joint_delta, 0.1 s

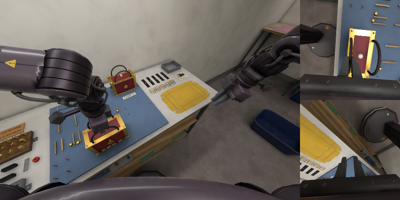R joints 141 71 -131 109 -79 32 43, 436 -303 214, 3 34 -94, -100 9 0, 17. L joints 143 41 -122 139 -75 34 120, 307 190 198, -8 15 -99, 84 54 2, 7. Torso joints 741. Base. Head 0 50. Camera 131 -2 587, 64 0 -77, 0 -100 0

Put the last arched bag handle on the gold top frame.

R500499500500501500501500 L497503494502500492487493 B500500500
